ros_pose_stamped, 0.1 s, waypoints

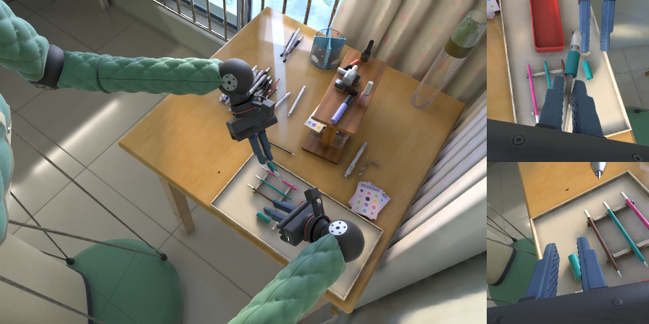R 594 -35 844, -44 72 -54, 89 44 -13, 22. L 605 77 904, 18 -68 -71, -97 -25 0, 11. Base. Camera 417 -333 1682, 15 46 -87, 96 -28 2
right_pose: {position: {x: 0.5943, y: -0.0347, z: 0.8435}, orientation: {x: -0.488, y: -0.731, z: -0.202, w: 0.432}}
right_gripper: {position: 0.0217}
left_pose: {position: {x: 0.6052, y: 0.0768, z: 0.9042}, orientation: {x: 0.732, y: -0.564, z: 0.303, w: 0.233}}
left_gripper: {position: 0.0107}
base: {forward: 0.0000, left: 0.0000, turn_left: 0.000}

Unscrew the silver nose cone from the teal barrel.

right_pose: {position: {x: 0.6066, y: -0.0385, z: 0.8614}, orientation: {x: -0.530, y: -0.648, z: -0.224, w: 0.499}}
left_pose: {position: {x: 0.6049, y: 0.0775, z: 0.9040}, orientation: {x: 0.732, y: -0.564, z: 0.303, w: 0.234}}
left_gripper: {position: 0.0000}
base: {forward: -0.0001, left: 0.0002, turn_left: 0.000}
